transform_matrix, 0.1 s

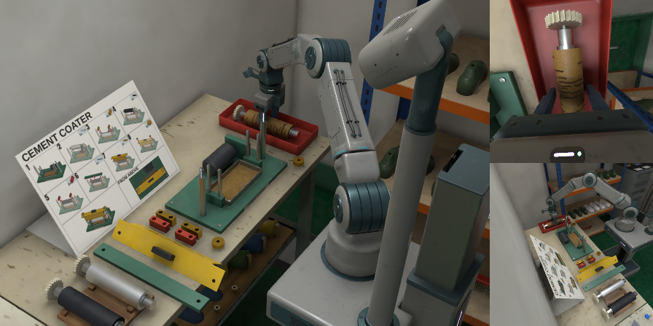R 572 -385 38, 1 0 -100, 4 -100 0, 61. Base. Camera -352 1030 1208, 46 -64 -62, -81 -59 1
matrix: 0.999 0.040 0.013 0.572 0.040 -0.999 0.001 -0.385 0.013 0.000 -1.000 0.038; gripper: 0.061
base: 0.000 0.000 0.000

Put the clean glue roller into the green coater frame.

matrix: 0.999 0.041 0.013 0.572 0.041 -0.999 0.001 -0.384 0.013 -0.001 -1.000 0.078
